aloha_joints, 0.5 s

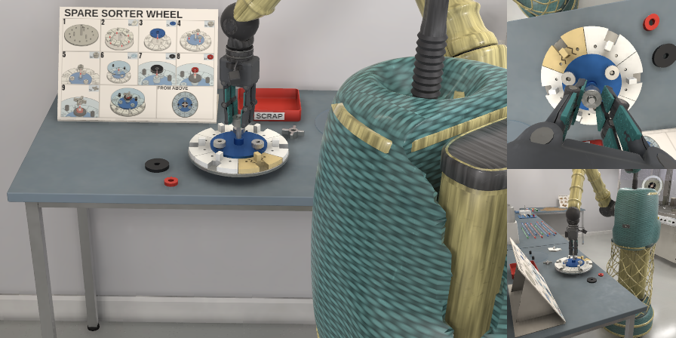R joints 142 5 12 105 -19 -40 83, 732 -159 121, 0 -1 -100, 88 47 0, 28. Torso joints 618. Base. Camera -723 931 958, 69 -54 -47, -61 -79 2
[2.478, 0.095, 0.208, 1.836, -0.330, -0.690, 1.451, 0.25, 0.618, 0.000, 0.000, 0.000]

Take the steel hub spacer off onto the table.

[2.490, 0.070, 0.294, 1.734, -0.325, -0.822, 1.391, 0.00, 0.618, 0.000, 0.000, 0.000]
